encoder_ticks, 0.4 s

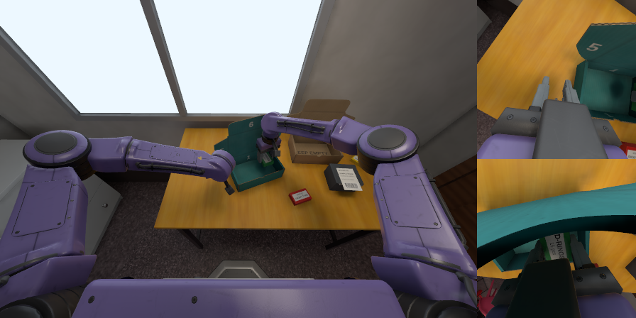R joints 100 18 56 68 -46 -78 42, 600 -127 861, 0 0 -100, 37 -93 0, 51. L joints 99 29 66 115 -93 -97 144, 501 98 900, 50 20 -84, 37 -93 0, 29. Torso joints 746. Base. Head 0 52. Camera 125 0 1456, 62 0 -79, 0 -100 0
3187,2258,2685,2822,1528,1162,2527,51,3179,2380,2802,3353,994,946,3682,29,746,0,0,2048,2049,2639

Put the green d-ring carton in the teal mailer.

3100,2212,2661,2734,1499,1232,2474,49,3180,2380,2802,3353,994,945,3682,30,746,0,0,2048,2050,2639
